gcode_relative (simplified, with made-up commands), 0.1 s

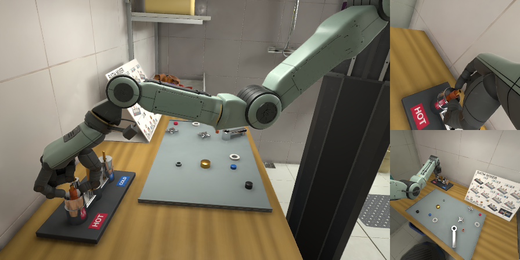R 761 -347 85, 5 -2 -100, 96 -29 5, 14, tips 22 33 128, 23 77 130, 8 53 83, -13 50 73. Base. Camera 896 143 456, -67 -62 -41, -69 72 5

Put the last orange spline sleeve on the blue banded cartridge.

G91 G1 X-1.5 Y0.2 Z12.1 A0.0 B0.0 C0.0 S20.4
M100 (thumb) -0.1 -3.8 0.0
M100 (index) -0.1 3.5 -0.7
M100 (middle) 0.0 -0.6 0.9
M100 (ring) 0.0 0.2 1.4
